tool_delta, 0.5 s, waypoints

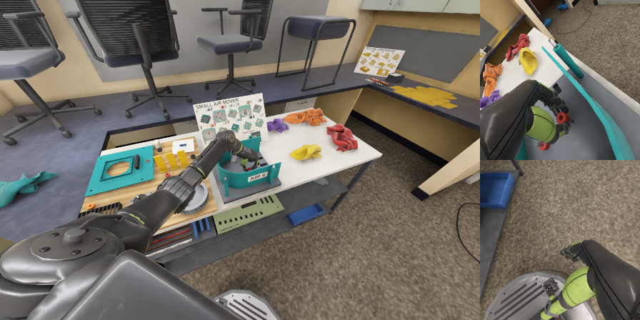R 287 926 -85, -56 69 45, 82 53 21, 96, tips 15 -12 123, 21 106 124, 4 106 125, -13 107 122, -28 104 102. L 47 599 548, 0 100 1, -98 0 -20, 14, tips 15 -30 124, 24 -57 126, 6 -60 125, -10 -43 56, -22 -42 51. Base. Head 25 44. Camera 1427, 0 70 72, 100 0 0

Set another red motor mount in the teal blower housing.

R500500500500500500500t500500500i500500500m500500500r500500500l500500500 L500500513500500500487t501492498i500503499m500504498r500500500l501501501 B500501499
